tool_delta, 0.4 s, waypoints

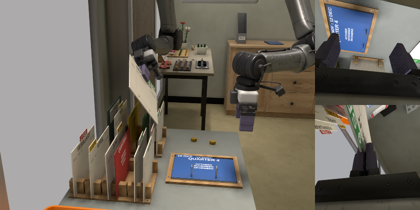R -48 285 1135, 3 47 -88, 91 -37 -17, 2. L 265 377 956, 0 100 0, -12 0 -99, 94. Camera 593, 0 32 95, 100 0 0

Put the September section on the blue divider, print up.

R596557561485482546498 L500500500
